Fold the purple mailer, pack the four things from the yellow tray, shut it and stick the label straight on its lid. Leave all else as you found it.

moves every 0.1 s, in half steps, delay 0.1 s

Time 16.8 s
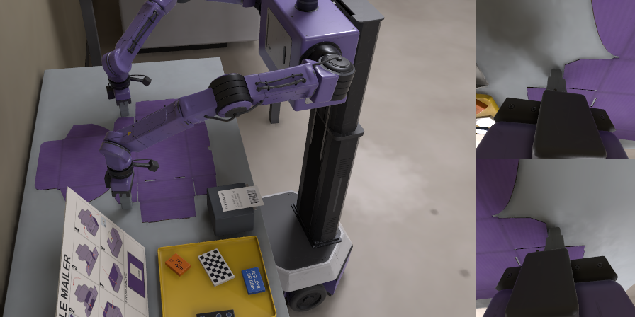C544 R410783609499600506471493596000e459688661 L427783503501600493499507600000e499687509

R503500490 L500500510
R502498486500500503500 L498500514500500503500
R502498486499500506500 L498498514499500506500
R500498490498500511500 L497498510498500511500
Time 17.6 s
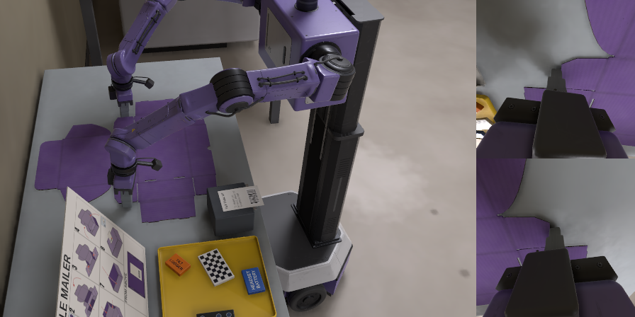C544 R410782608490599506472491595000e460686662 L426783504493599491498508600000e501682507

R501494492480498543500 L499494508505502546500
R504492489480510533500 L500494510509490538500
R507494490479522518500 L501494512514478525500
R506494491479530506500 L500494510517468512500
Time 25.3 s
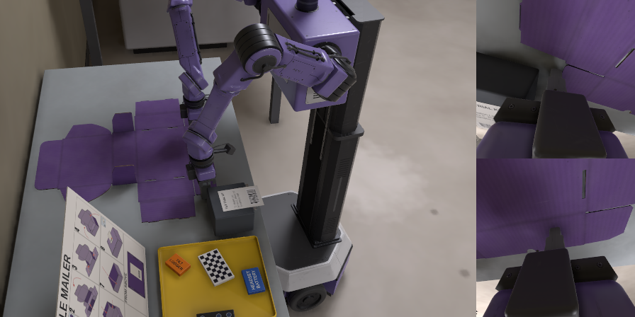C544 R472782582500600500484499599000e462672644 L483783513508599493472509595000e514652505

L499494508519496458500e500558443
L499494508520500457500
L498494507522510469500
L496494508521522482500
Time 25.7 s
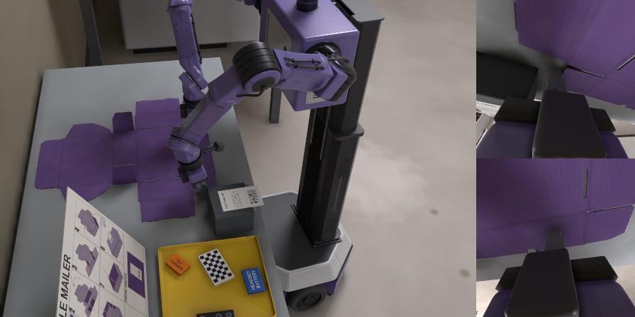C544 R472782582500600501484499599000e462672644 L483782514529596501473507596000e514660498

L496496508520532493500
L498496504518534501500
L498494504517524510500
L498490504520512517500
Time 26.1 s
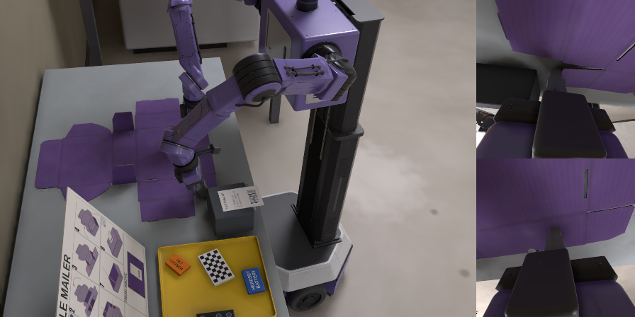C544 R472782582500600500484500599000e462672644 L483781514534594505488499599000e514664494

L498486507524502525500
L497480510526498531500
L498478514528494534500e581500432
L496474518529494536500
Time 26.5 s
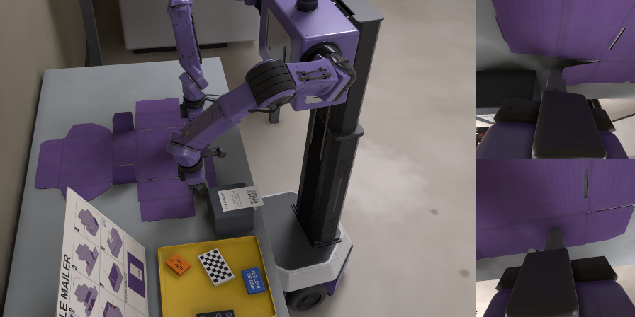C544 R472782582500600500484500599000e462672644 L482779515521596516492486599000e521663488

L494476519528492534500
L494480519524490529500
L494484519522490526500
L496484521520490520500
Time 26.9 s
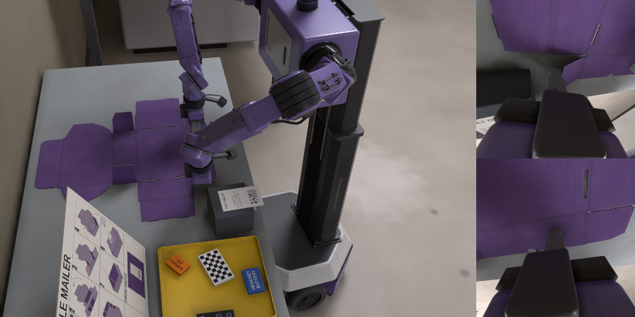C544 R472782582500600500484500599000e462672644 L482776517503595530491471595000e533664478

L495480526515488514500
L495474534509488506500
L494470542504490499500
L492472549
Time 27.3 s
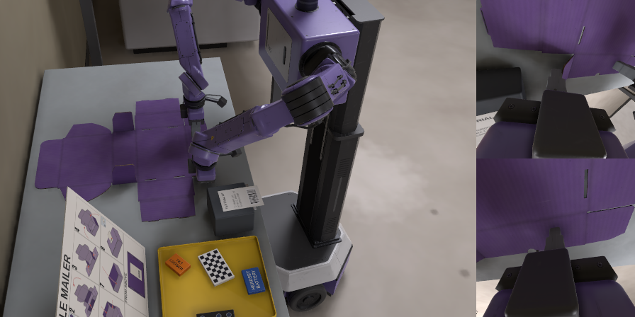C544 R472782582500600500484500599000e462672644 L481772521494593537487463592000e540665474

L491480554
L491488554
L490496557
L492504556
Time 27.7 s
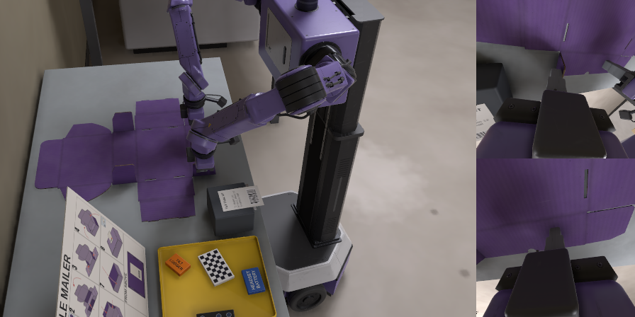C544 R472782582500600500484500599000e462672644 L480769529494593537486463592000e536661478

L492510556
L491516554e456502528
L490524550497500500500e451502534
L492532546494500499500
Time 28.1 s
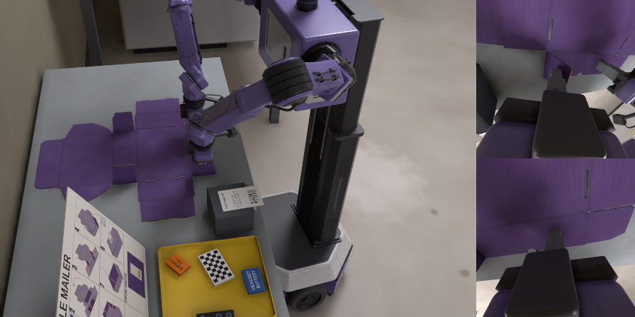C544 R472782582500600500484500599000e462672644 L479770538494593537485463592000e530659483

L493536540492500499500
L495540534489500498500
L496540525489500498500
L496538518489500498500
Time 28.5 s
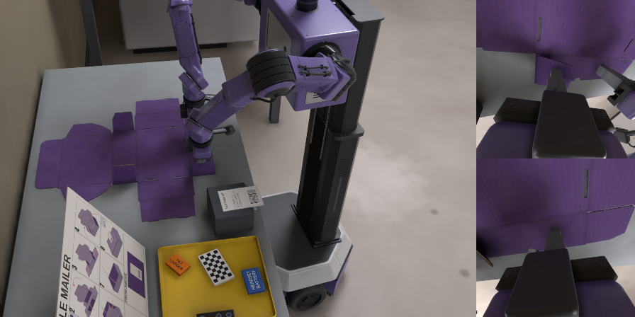C544 R472782582500600500484500599000e462672644 L477776544495595532485468593000e521659491

L498532511492500499500
L498526507493500500500
L500518503
L498510501497500500500
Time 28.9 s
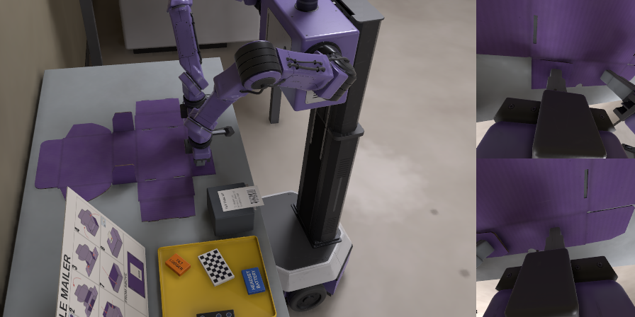C544 R472782582500600500484500599000e462672644 L477781546495596527485472595000e514659498

hold
hold
hold
R497486512e500492520
R493468530500502500500e503476540
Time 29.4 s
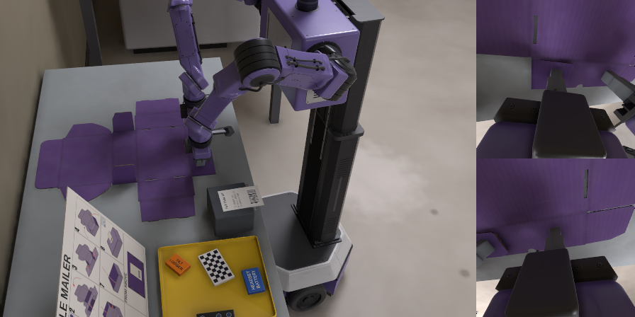C544 R472782582500600500484500599000e462672644 L477781546495596526485473595000e514658500

R485464566503506500500e504468569
R479472596506512501500e506468588
R476484618506514501500
R476490628508516501500
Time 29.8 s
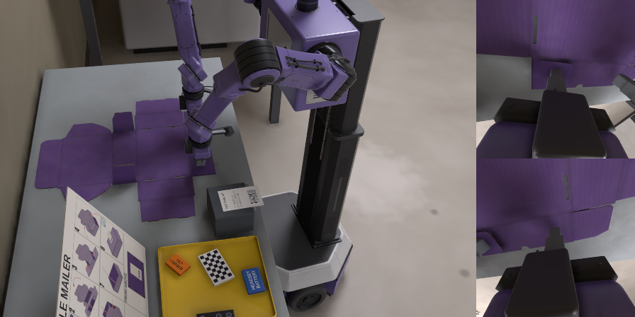C544 R471778590499600501486499599000e463669653 L477781546496596527485473595000e514658500

R475494631508516501500e522476606
R477498627508514501500e525484601
R482516603507512500500e517500580
R488532574e508514547
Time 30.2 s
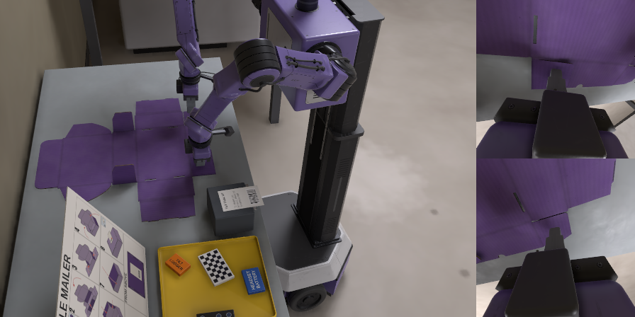C544 R467776609499600505495495600000e466665669 L477781546496596527485473595000e514658500

R491540542e496522515
R494534519503502500500
R496522508
R498512501
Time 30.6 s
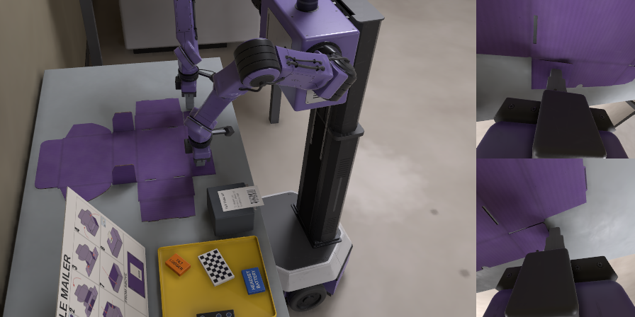C544 R466781619499600506498493600000e466667675 L477781546496596526485473595000e514658500

R501506494
R502502489
R501500484500500497500
R499498486501500494500
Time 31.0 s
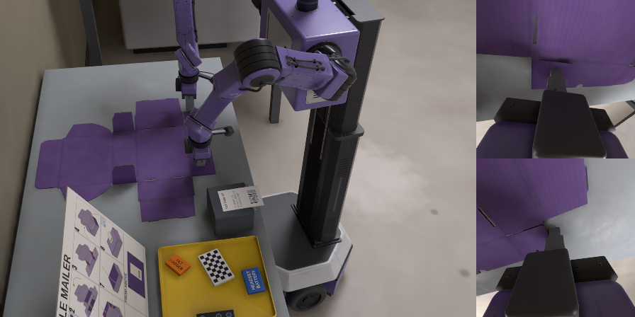C544 R466783618499600507498493600000e466668673 L477781546496596526485473595000e514658500

R500498490502500489500
R498498491501500482500
R498496491500502473500
R498496491498502464500
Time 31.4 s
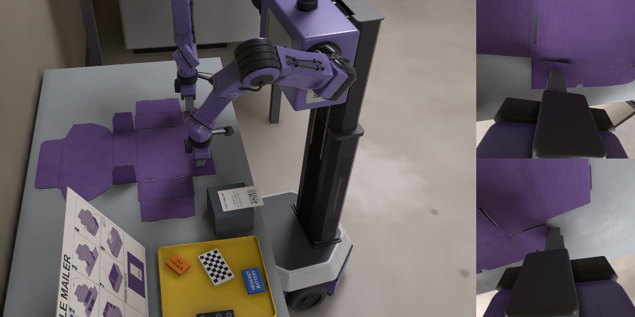C544 R466782618503600508498492600000e465668672 L477781546496596526485474595000e514658500

R500494490496504455500e494544525
R500494490494500452500 L501508502
R500494490491490462500
R497496490486478475500
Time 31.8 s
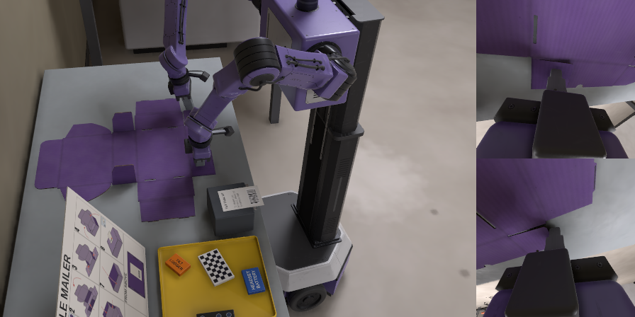C544 R466782617524597509497492600000e464674675 L477781546495596526485474595000e514658500

R498496491483470488500 L500508503
R500496493482468496500
R500494493480476503500
R500490493476488511500
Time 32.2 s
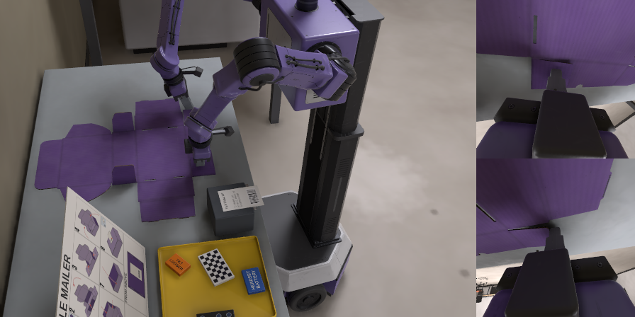C544 R466781617533594506483500598000e464677677 L477781546495596526485474595000e514658500

R500484490470498517500
R500480487466502521500e535504576
R500476483462506523500e542510586
R500476480461506524500e545514584
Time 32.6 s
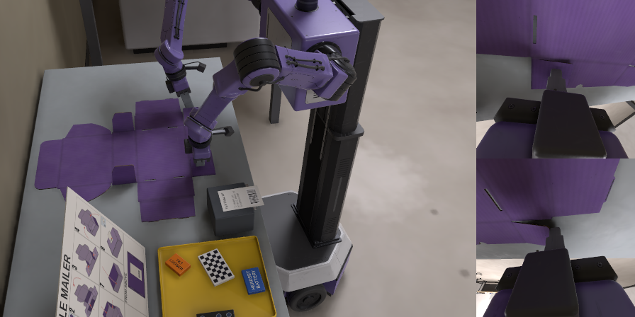C544 R466779616526596495478511597000e467677685 L477781546496596526485474595000e514658500

R502476479461508522500
R503480478466508518500
R503482478469510516500
R503484478474510515500
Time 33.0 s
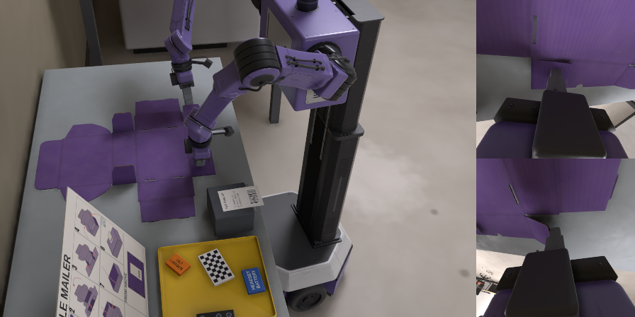C544 R466776614513596475479528594000e474679697 L477781546496596526485474595000e514658500

R504480472482512509500
R506474465490512503500
R508470457
R507472450498506497500
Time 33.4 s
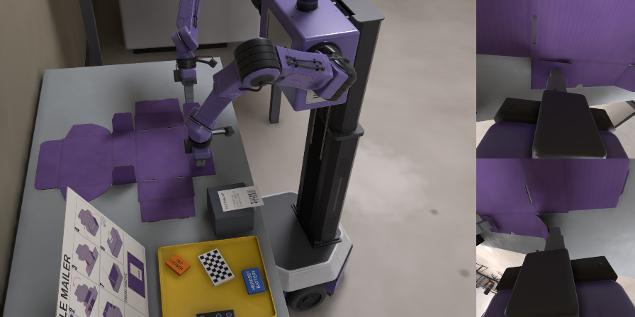C544 R467773610506593464483537591000e478680701 L477781546495596526485474595000e514658500

R509480446
R508486444e468486451
R508496444
R507504442
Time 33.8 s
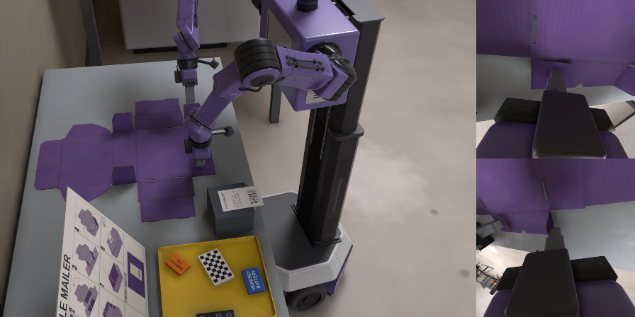C544 R468769602506593463486537592000e473677695 L477781546495596526485473595000e514658500

R508512444
R508518444
R509524448503500500500
R507530452506500501500
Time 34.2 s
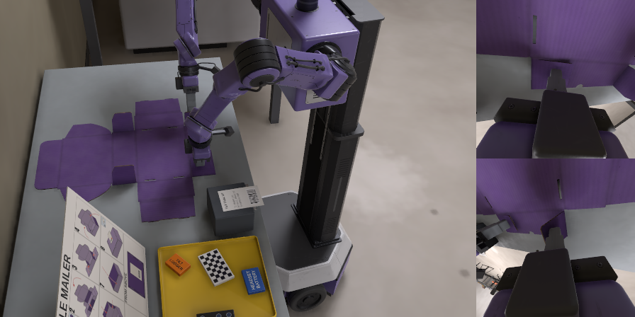C544 R470770593506593463486537592000e468676685 L477781546496596526485473595000e514658500

R506536461508500501500e473510428
R505540466511500502500e476514431
R502540473511500502500
R501538482511500502500
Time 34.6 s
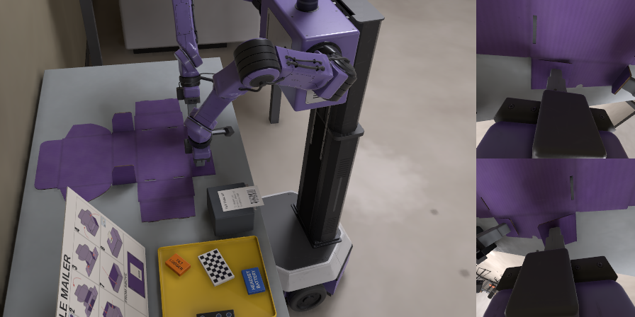C544 R471775586505594467486533593000e463676674 L477781546495596526485473595000e514658500

R500532487508500501500
R500526493507500502500
R499518496
R499510498
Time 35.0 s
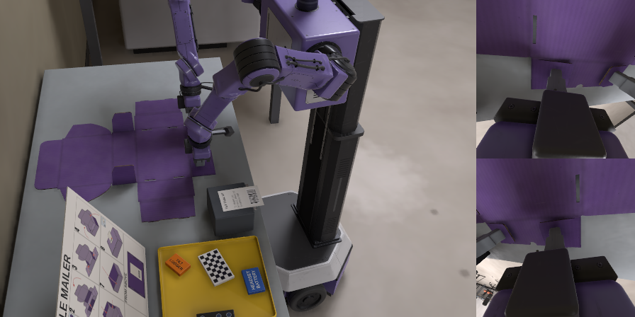C544 R471780584504596472485528595000e461678667 L477781546495596526485473595000e513658500

hold
hold
R498490504496500498500 L500490500507500500500
R497472512490500497500 L500472497513500500500
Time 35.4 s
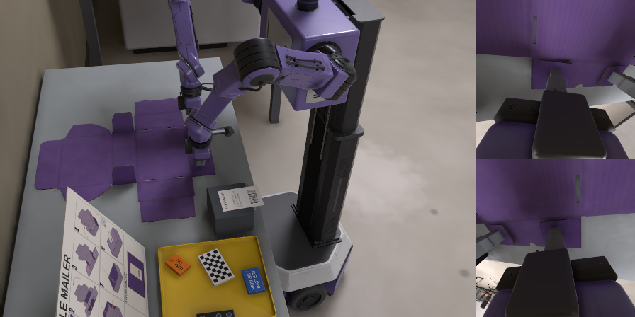C544 R471780584503596473485527595000e461678666 L477781546495596526485473595000e513658500

R495454526485500496500 L502454483517500502500
R494442539480500497500e531492602 L506444468518500504500
R494444555e538496611 L510446450515500504500
R492450566490496500514 L508452437510504503514
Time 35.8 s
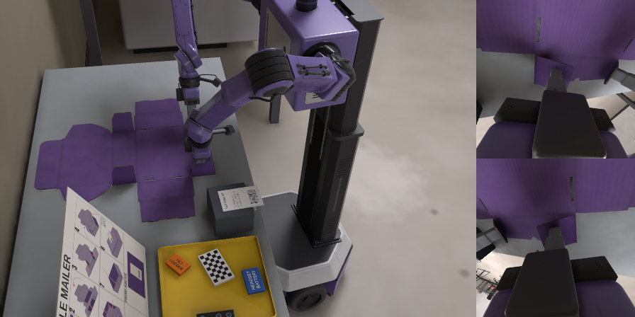C544 R470774588505594466486535593000e464676675 L477774543494594534485465593000e520658491

R491454564499480506512 L489456428502518506510
R490452557507462512512 L467460430496536511516
R492452546512446519500 L445466446490552517500
R495454536516436521516 L432474469488562521509e488528491
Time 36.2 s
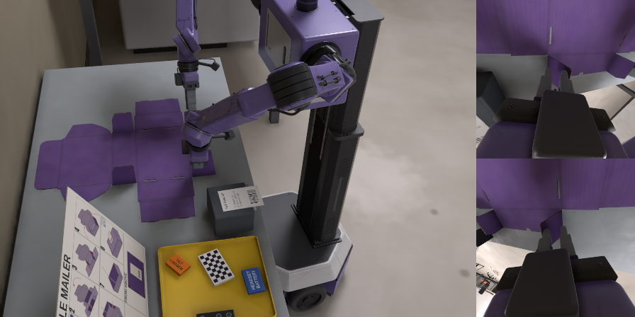C544 R469766598505594465474535590024e470675690 L475767533494593536497464593019e532660481

R497464522516432521500e506482501 L424484502487566522500e461526512
R500476513516428518511e496488485 L422496533487568522507e440528527
R503488500515428516500e486492471 L429506558490570523500
R502496493514426515512e480494460 L439514576491570522506
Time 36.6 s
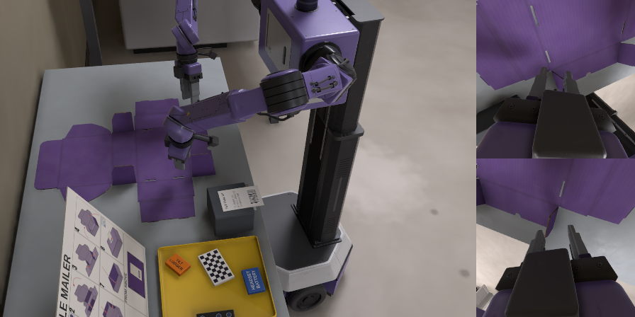C544 R468761601506597475440524576047e472672691 L464765533496595532534472590035e528664481

R504502489515426514500 L451520584493570520500
R505504486515426514512 L460524590494570522507
R505504486514428512500e478498451 L465526594494570522500
R504504485514428512511e480500453 L468526594494570522506
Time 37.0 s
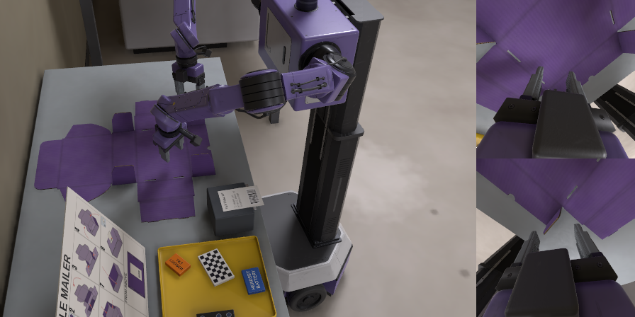C544 R469761600506599485413513548071e469671685 L456768545497596529568481571048e517669488

R504504485512428513500e482502456 L469526596494570522500
R504504485512428513509e484500455 L468526594493568520505
R505504486511434512500e486500458 L470524587494564519500
R503502488510440510503e488500461 L474522579496558518500
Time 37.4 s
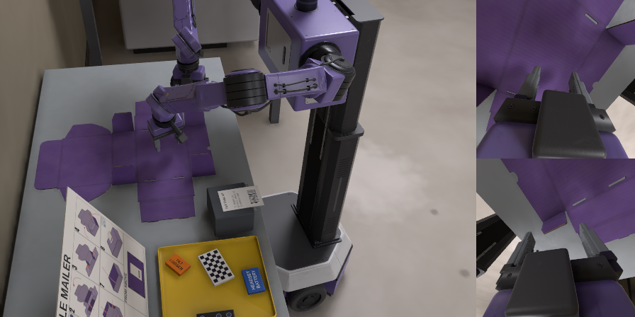C544 R469761597504600494401504511091e466671677 L451772560497596527591491541059e508675497

R500502490509454508500e491500472 L481518562496546515500
R500502493506468505500 L488512544497532510500
R502502496505482504500 L492506526498518507500
R502500499
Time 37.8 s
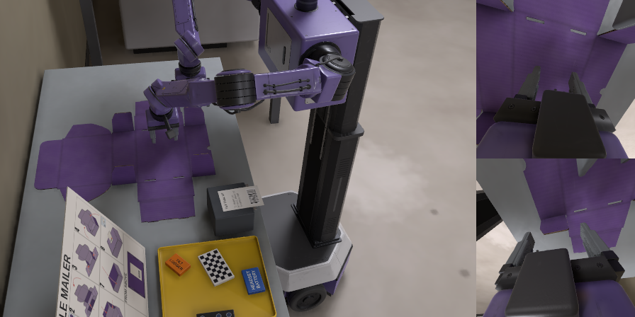C544 R469762596501600499401500487094e465671672 L448775569497597526598499518059e502679504

hold
R500500500500498500500
hold
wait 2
R500514500 L499516498
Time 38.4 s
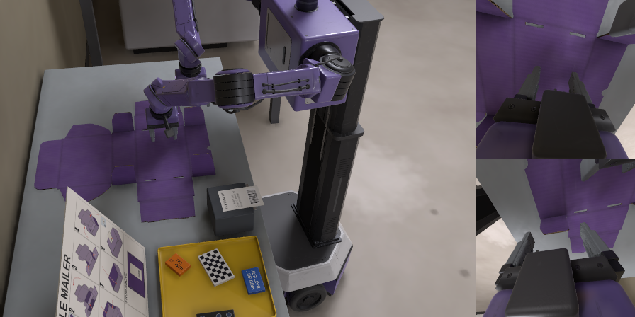C544 R470762596500600500401500484094e464671671 L447775570496597525599500515059e502680506

R499528498 L500530497
R499540498 L499540496
R498544497 L499540496
R498546497 L499532498
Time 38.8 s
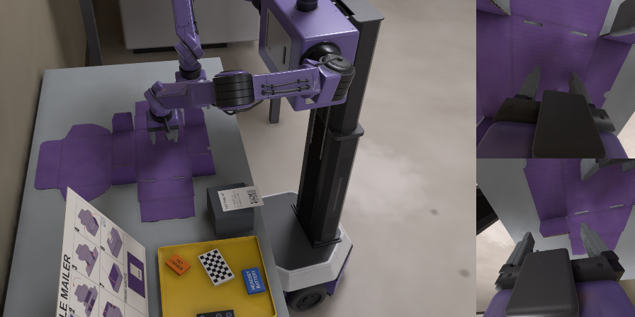C544 R469765596500600500401500484094e464672670 L448778570496597525599500516059e501682506

R496544498e490530490 L500526500
R492532499
R483518498
R475498496
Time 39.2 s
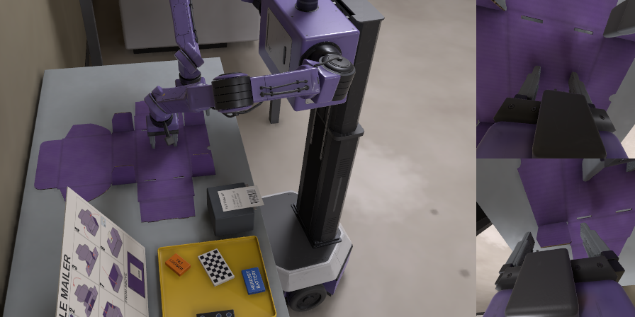C544 R469772595500600500401500484094e462676668 L447781570496597525599500516058e501684507

R469482496
R465472494
R461470494
R457472492
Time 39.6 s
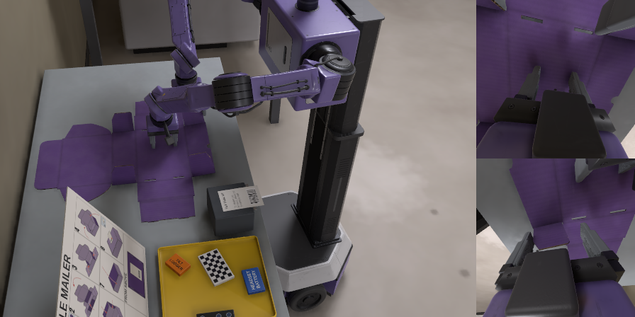C544 R466770595501600500401501484094e462676669 L447781570496597525599500516058e500684507

R454474492
R451478492
R454480492
R451484492e500504503
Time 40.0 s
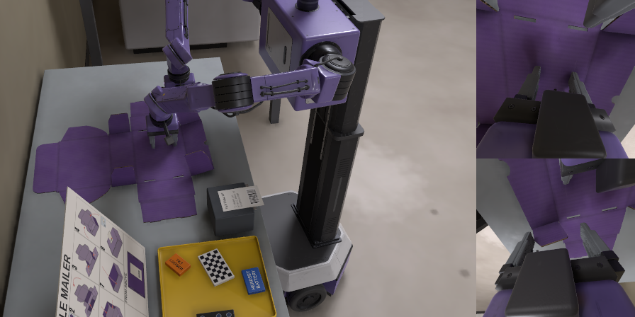C544 R460766594501600500401501484094e463674669 L447781570496597525599500516058e500684507

R450490493
R447496492 L501514502
R447502492
R444508492
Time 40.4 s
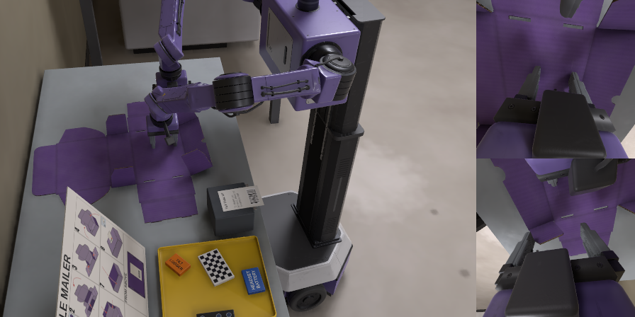C544 R454763593502600500401502484094e463675669 L447781570496597525599500516058e500684507

R444514492
R442522493
R444530495
R446538495 L500514500502500499503
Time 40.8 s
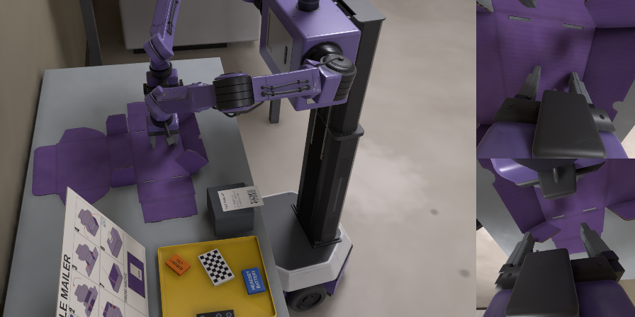C544 R448761591504600501401504484094e462675667 L447781570495597525599501516058e500684507

R452544496 L500514500502500499503
R464544499
hold
hold
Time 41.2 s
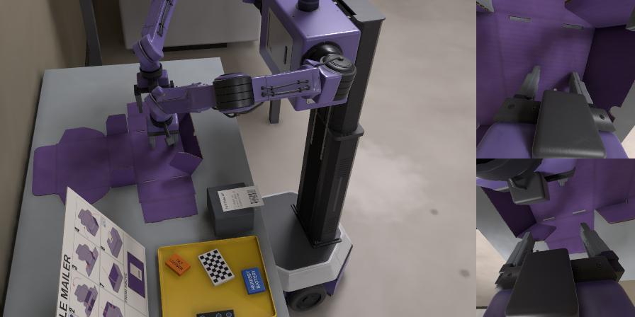C544 R441761590504600501401505484093e461676664 L447781570496597526599500516060e500684507

hold
hold
R497538502
hold
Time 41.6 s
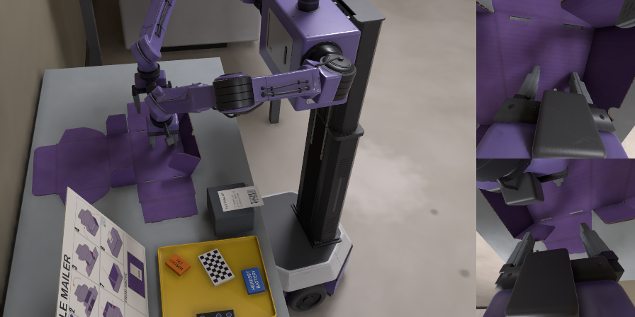C544 R440762590504600501401504484093e461677664 L447781570496597526599500516060e501684507

hold
hold
L501492502
L503468500499500498495e509480488
L508434501
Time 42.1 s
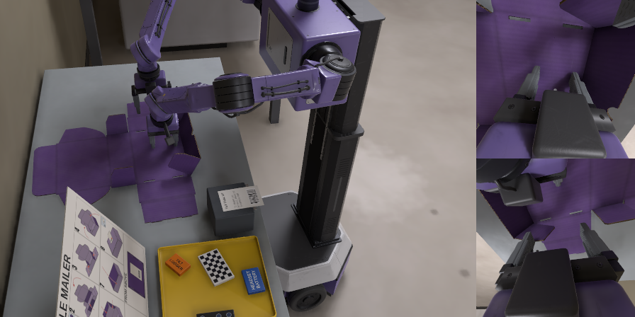C544 R439762590504600501401504484093e461677664 L448781570496597526599500515059e501684507

L515402504500500500495
L526390505503500500500
L538392507506500501500
L557418512516500501500e546452448
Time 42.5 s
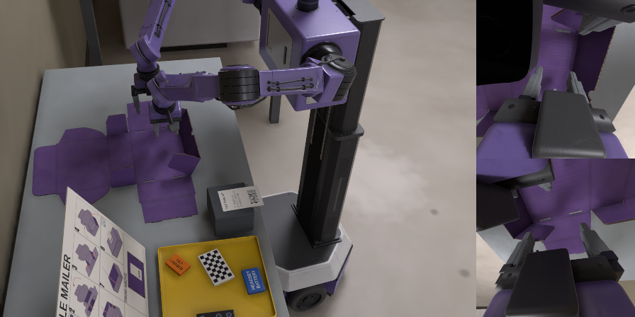C544 R439762590504600501401504484093e461677664 L451767570495596526599501516050e504676504

Re497516510 L573450518524500502500e551480434
L573490520527500502500e540506440
L558522521524500502500e525520456
L534548522
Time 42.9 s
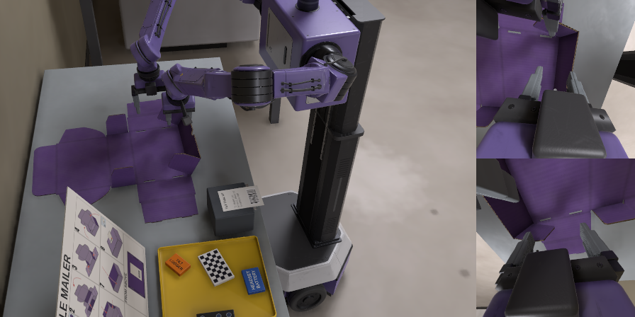C544 R439762590504600501401504484093e461677664 L461759573493593536599501516050e511670495

R501538504 L514566522
L501576522504502499500
L496578521
L495558514
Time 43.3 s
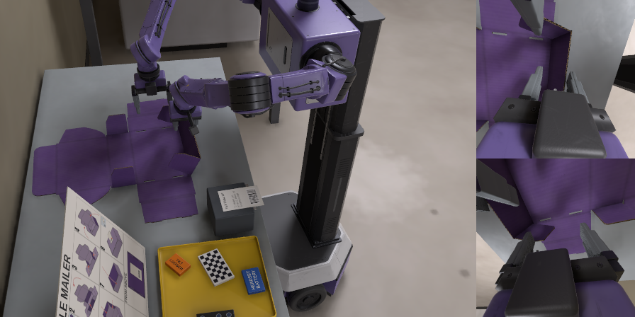C544 R439762590504600501401504484093e461678664 L464769576493591541599500516050e510675494

hold
L497514502
hold
hold
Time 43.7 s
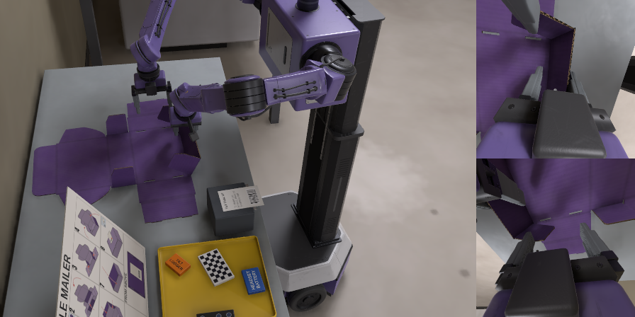C544 R439762590504600501401504484093e461678664 L464774578494591542599500515050e507678497

L497502500500500500460
L496502501500500500460
L496502501500500500460
L494504499499498498490
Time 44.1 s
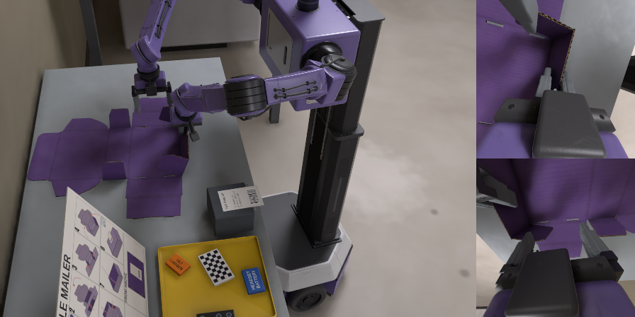C544 R440764591504600502401504484094e461678664 L464774578493590542599501515010e507678497

R500508500 L497508500500498497495
R499488498 L497504500500498500489
R495470496 L499504498500498500500
R475462494 L494506499
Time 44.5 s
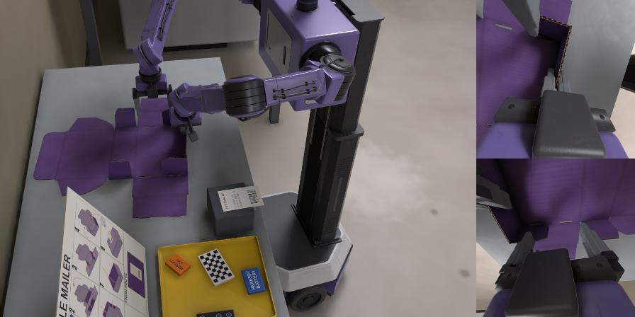C544 R440765591501600501401501484094e461678665 L464774578494591542599500514007e507679496

R450462490 L500510500
R422478489e495510476 L500510500
R398490487e492526466
R389502488
